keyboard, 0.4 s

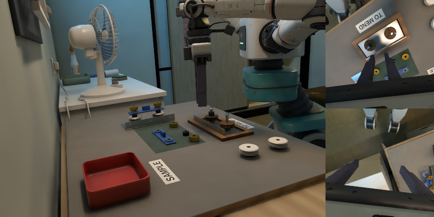R 112 20 1179, 0 100 0, -16 0 -99, 128. L 100 175 755, -1 100 0, -2 0 -100, 30. Base. Camera 273, -2 24 97, 100 8 0

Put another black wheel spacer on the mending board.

L> d23 f6 w22 e47
